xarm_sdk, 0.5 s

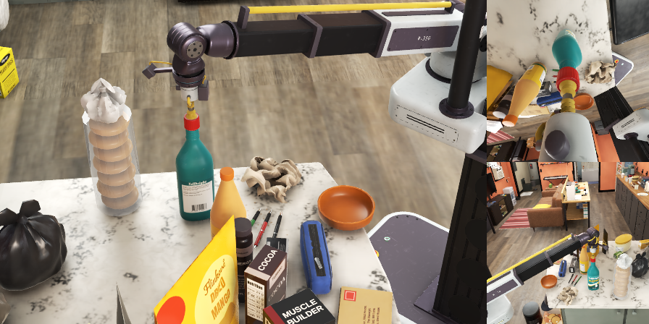R 313 784 293, 0 0 -100, 59 -80 0, 0. Camera -714 1815 1349, 50 -59 -63, -77 -64 -1
arm.set_servo_cartesian([312.9, 783.7, 293.1, 179.8, 0.0, 36.5])
arm.set_gripper_position(0)

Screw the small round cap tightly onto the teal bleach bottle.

arm.set_servo_cartesian([312.1, 784.7, 282.7, 179.8, 0.0, 36.5])
